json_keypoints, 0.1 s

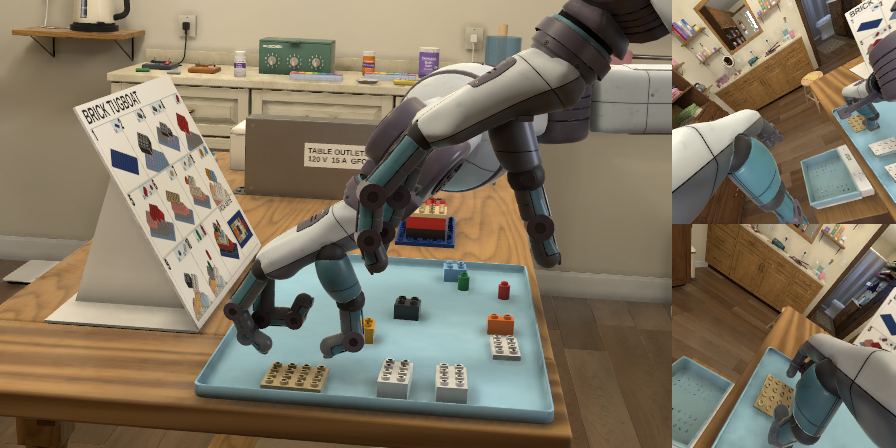R 776 355 35, 0 0 -100, 99 12 0, 31, tips 24 23 135, 24 93 137, 8 54 93. L 582 543 215, 0 0 -100, -94 -33 0, 119, tips 22 14 152, 30 -130 154, 6 -130 154. Base. Camera 458 1436 438, 24 -94 -23, -97 -26 4
{"right": {"points": [776.0, 355.8, 155.4, 750.7, 352.2, 35.4, 801.3, 358.5, 35.4], "thumb": [23.8, 22.5, 134.8], "index": [24.0, 93.5, 137.1], "middle": [8.3, 54.5, 92.7]}, "left": {"points": [582.2, 542.8, 335.1, 516.2, 519.6, 215.3, 647.5, 565.4, 214.9], "thumb": [21.5, 13.6, 151.9], "index": [29.9, -129.6, 153.6], "middle": [5.8, -130.1, 154.5]}, "base": [0.0, 0.0, 0.000]}

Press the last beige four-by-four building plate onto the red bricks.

{"right": {"points": [774.4, 355.2, 140.3, 749.5, 352.1, 20.1, 800.8, 358.1, 20.4], "thumb": [23.7, 22.4, 135.5], "index": [24.0, 94.3, 137.3], "middle": [8.3, 54.5, 92.8]}, "left": {"points": [582.1, 542.9, 335.2, 516.2, 519.7, 215.4, 647.4, 565.5, 215.0]}, "base": [0.0, 0.1, 0.000]}
